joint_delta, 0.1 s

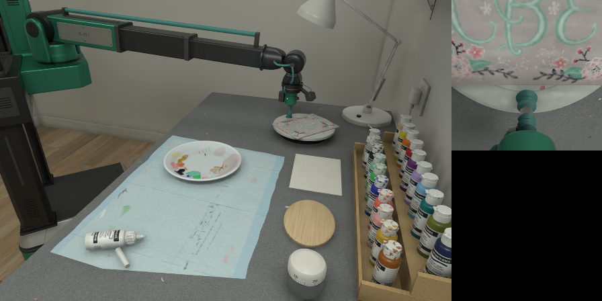R joints 46 86 245 231 0 -86 28, 717 -682 28, 0 0 -100, -96 -28 0, 0. Torso joints 526. Camera 45 -1517 479, 40 78 -48, 89 -45 0

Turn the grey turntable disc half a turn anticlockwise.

R501500500500500501489500
